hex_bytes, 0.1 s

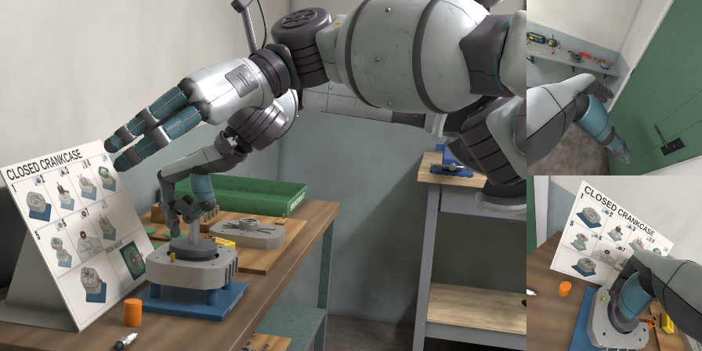R -131 367 1486, -8 100 2, -90 -8 43, 0, tips 30 55 100, 26 60 154, 9 54 93. L -143 143 1023, -78 61 13, 14 -3 99, 119, tips 21 14 152, 30 -130 154, 6 -130 154. Base. Camera 1380, 1 17 99, 100 -7 0

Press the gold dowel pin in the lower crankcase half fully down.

8047F080E76E839800FFF8008008007FD80D80B800800800800800800800800800000800800800800800800800800800800800800
